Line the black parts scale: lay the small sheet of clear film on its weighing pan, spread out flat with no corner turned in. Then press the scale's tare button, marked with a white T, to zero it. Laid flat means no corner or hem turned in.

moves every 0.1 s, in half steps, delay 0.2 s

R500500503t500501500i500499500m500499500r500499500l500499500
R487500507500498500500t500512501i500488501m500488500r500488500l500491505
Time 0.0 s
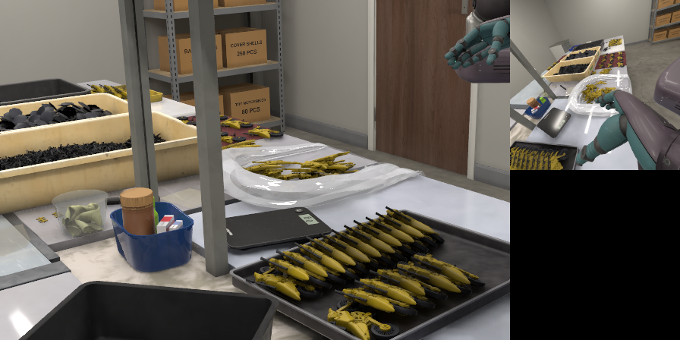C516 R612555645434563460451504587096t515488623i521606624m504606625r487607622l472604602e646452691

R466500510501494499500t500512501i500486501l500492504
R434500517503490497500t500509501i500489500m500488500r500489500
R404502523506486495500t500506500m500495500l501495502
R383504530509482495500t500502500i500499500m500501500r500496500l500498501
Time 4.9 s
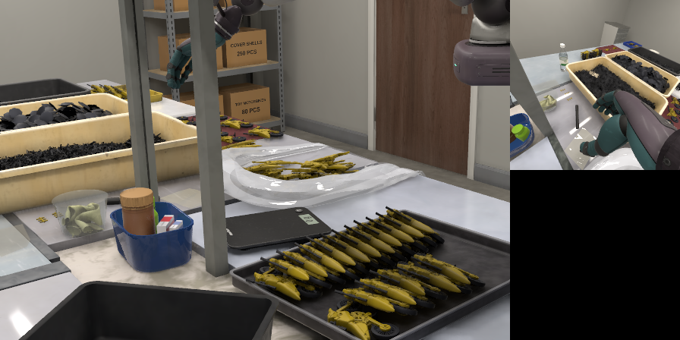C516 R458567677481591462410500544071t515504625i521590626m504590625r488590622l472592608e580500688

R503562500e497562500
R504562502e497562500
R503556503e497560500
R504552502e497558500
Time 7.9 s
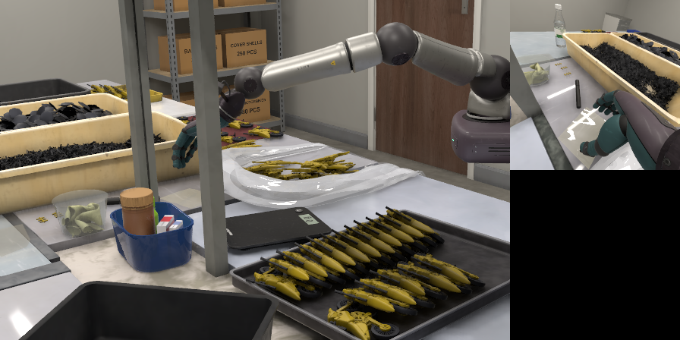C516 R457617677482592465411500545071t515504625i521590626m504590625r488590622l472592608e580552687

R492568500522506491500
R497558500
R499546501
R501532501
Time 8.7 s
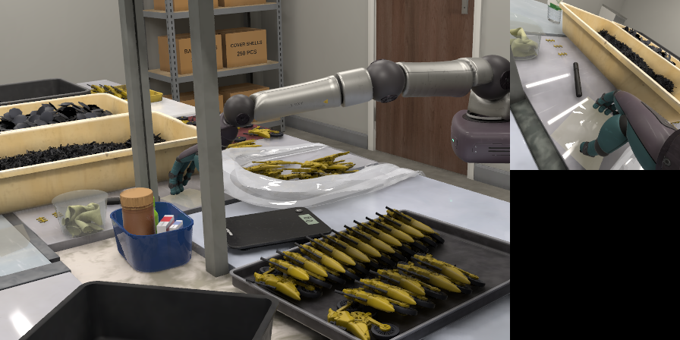C516 R455633677487598483413497549070t515504625i521590626m504589625r488590622l472592608e574572689

hold
Ri500499500m500498501
Rr500497500
R504512502i500499500r500497500
R504506502t500504500
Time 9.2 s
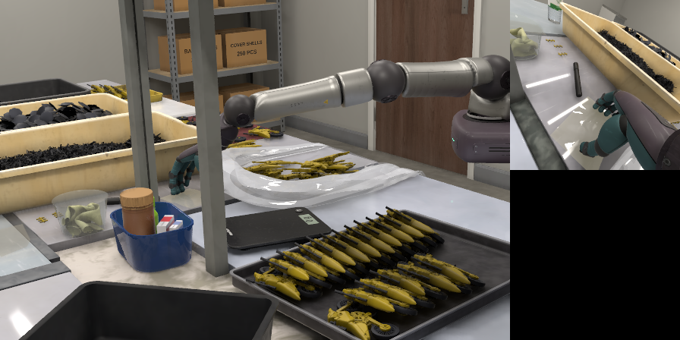C516 R455633677487598483413497549070t515504625i521588626m504589625r488585621l472586609e573573689

R504504502
Ri500499500r500498500l500499500
Rt500504500i500498500m499497500
hold
R503504500500500500500m499496500r500498500l500498500
hold
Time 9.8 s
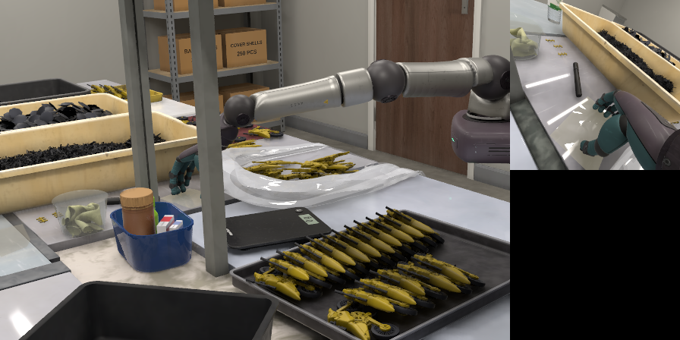C516 R455633677487598484413497549066t516506625i521587626m505589625r488583621l472585609e574572689

Rt499503500i500498500m500496500r500498500
R504504502
hold
R504504502500500503500t500504500i500499500m500498500r500498500l500498500
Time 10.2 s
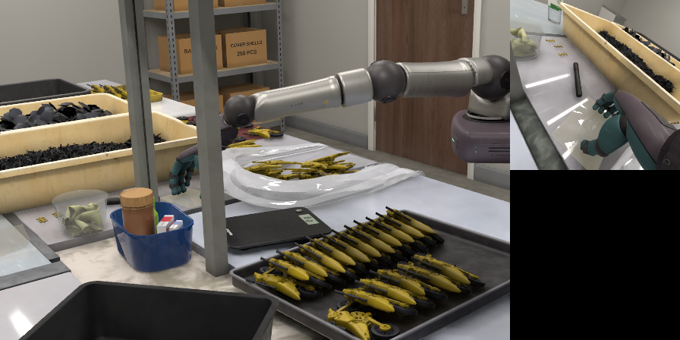C516 R455633677487598484413497549063t515507624i521585626m504585625r488581621l472583609e574572689

hold
Rt500505500i500499500m500498500
Ri500498500m500498500r500499500l500499500
Rt500505500r500499500l500499500
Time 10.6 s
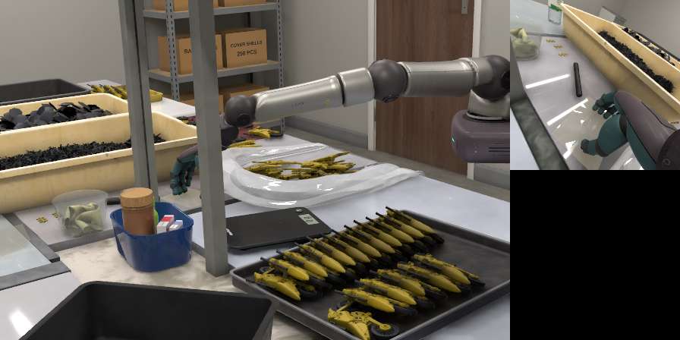C516 R455633677487598484413496549060t516508624i521584626m504583625r488580621l472581609e574572688

R503504503501502504500i500498500m500498500r500498500l500499500
Rt500505500l500499500
Rt500506500m500498500l500498500
R501504501503500503500i500499500r500499500
Ri500498500r500498500
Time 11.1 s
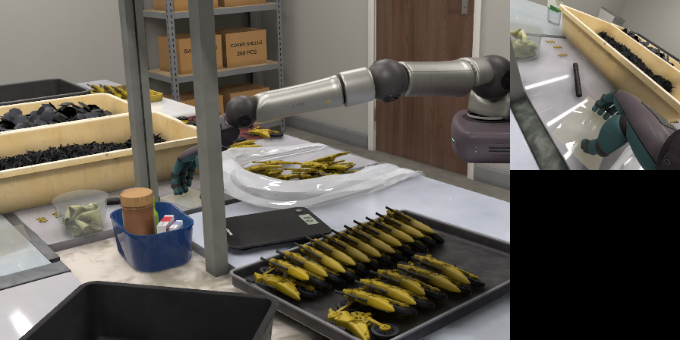C516 R455633677486598484413495550057t516509624i521581626m504581625r488578622l472580609e575572687

Rt499506500m500499500l500499500
Rm500499500l500499500
R503502503t500506500i500499500m500498500r500499500l500498500
Ri500498500r500499500
Rt500506500r500498500
Ri500498500m500498500l500498500
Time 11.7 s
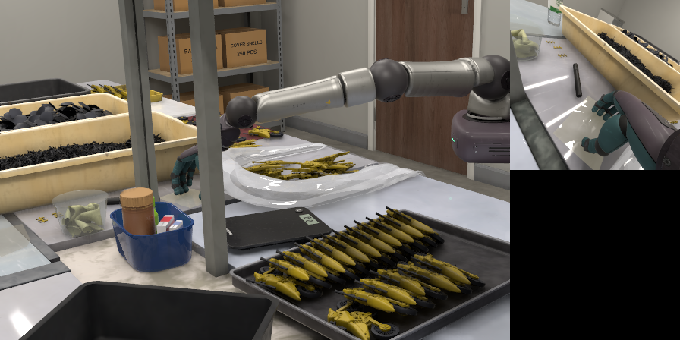C516 R455633677485598485413495549052t516512624i521579626m504579625r488575622l472577609e575572687

R501498501500500500500t499505499r499498500
Ri500498499m500498500l500498500
Rt499504500m500498500r500498500l500498500
Rt500503500i500498500m500498500r500498500
Rr500498500l500498500
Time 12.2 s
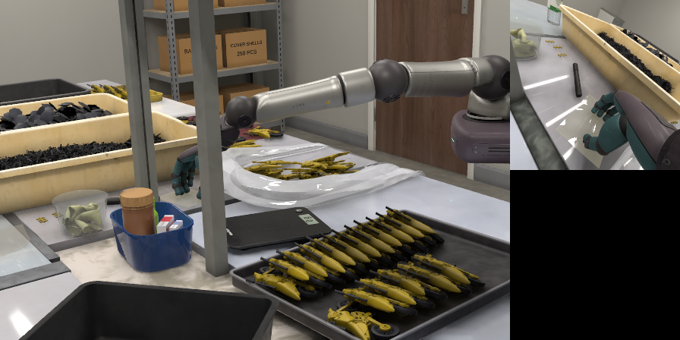C516 R455633677486598485413495549043t515518624i521576625m504576625r487573622l472574609e575572687

Rt500501500r500500501l501500500
R504496502500500503500t500494501i500506501m500506501r500507501l500507501
R504496502501500504500t499487501i500512500m500513501r500514500l500514500
Rt500485500i500513500m500514500r500514500l500514499e508508488
Rt500488500r500512499l501509499
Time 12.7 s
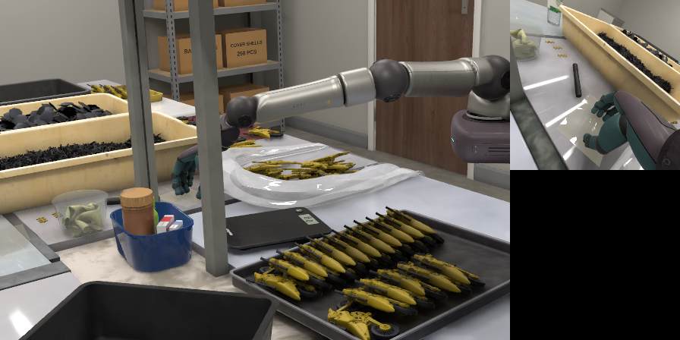C516 R455633677485598485413494549047t515517624i521579626m504578625r487575622l472578610e575571686

Rt500491500i500504500
Rt500494499l500502500
R503500500499500499500l500502499
Rt499498499
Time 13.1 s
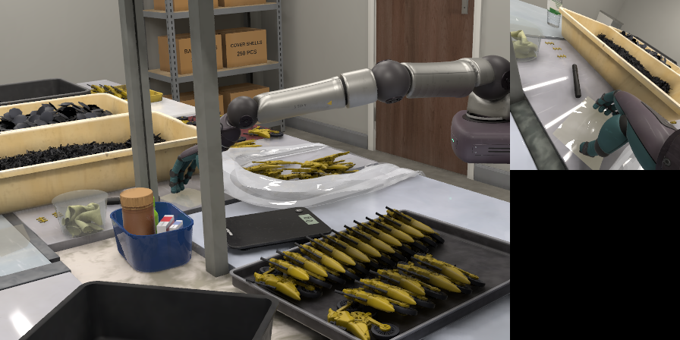C516 R455633677484598485413493549072t515502625i521589626m504590625r487590622l473590609e576572685

Rt499499500
Rt499500500l499503499
Rt500501500
R501498501499500499500
R501500501497500497500t500502500
R501502501496500496500t500502501
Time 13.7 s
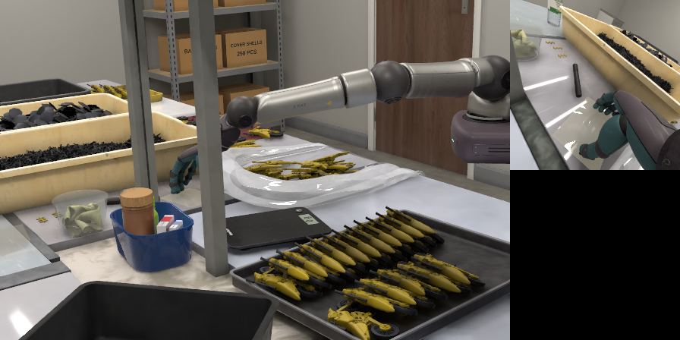C516 R455633677485598485413494549074t515501624i521590626m504590625r487590621l473590609e576572685

R503502503t500502501
R503504503t500502501
Ri500501500
Rt500507500i500498500m500498500
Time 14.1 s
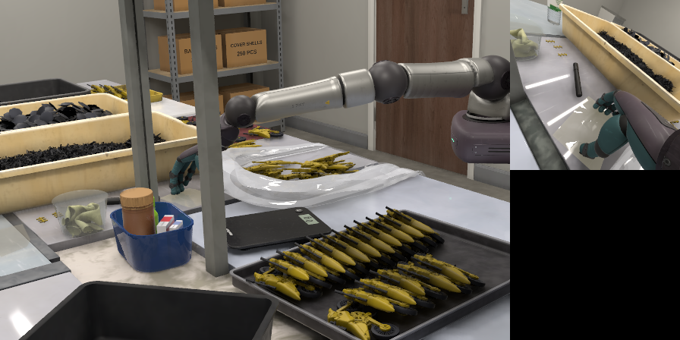C516 R455633677487598483413497550073t515502624i521590626m504590625r487590621l473590609e575573687

Rt500512500i500495500m500497500
Rt500516500i500493500m500496500
Rt500509500i500497500m500498500
Rt499500500m500497501r500490500l500495501
Rm500496501r500489500l500490500
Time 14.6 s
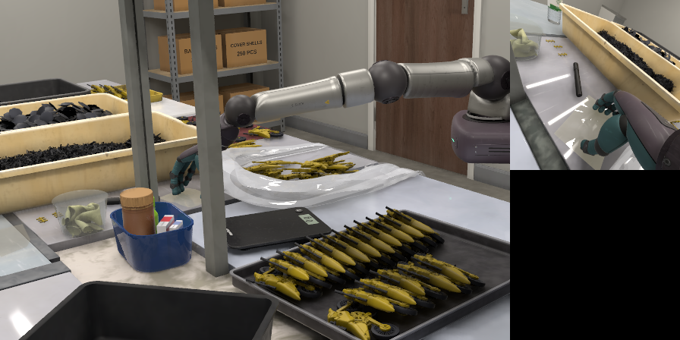C516 R455633677487598483413497549062t516510625i521585626m504588625r487590621l473590609e574573687

Rt499501500i500499500m500495500
Rt500507500i500496500m500495500
Rt500513498i500493499m500494499
Rt500514498i500493499m500495499r500498500l500499500
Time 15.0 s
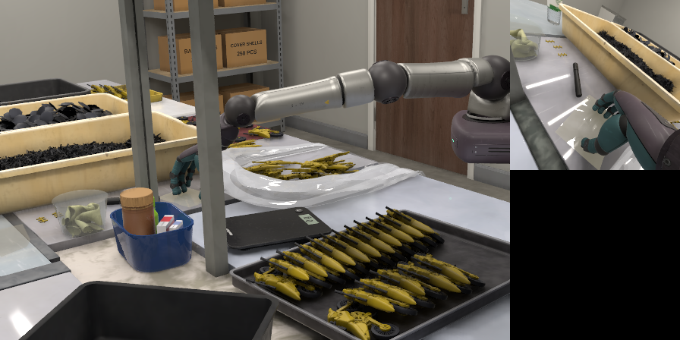C516 R455633677487598483413497549059t516511625i521584626m505585625r487580622l473580610e574573687

R501504501501500501500t500513498i500492499m500493499r500494500l500496500
Rt500509499i500493500m500493500r500493500l500494500
Rt500507499i500493500m500493500r500492500l500494500
Rt499491502i500502501m499500501r500499500l500501500
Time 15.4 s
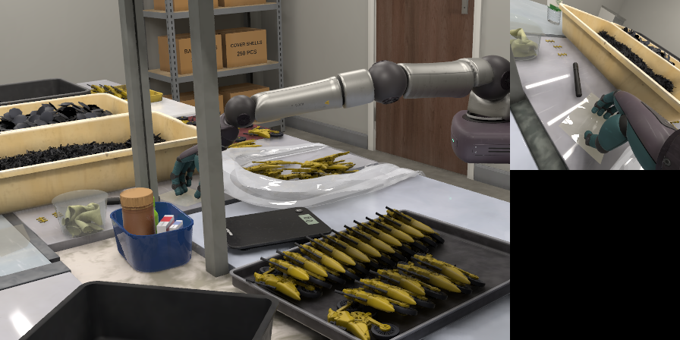C516 R455633677486598483413496549037t516525623i521575625m505578624r488579621l473579609e575573687

R506502500
hold
Rt500494501m500502501
Rt499494501
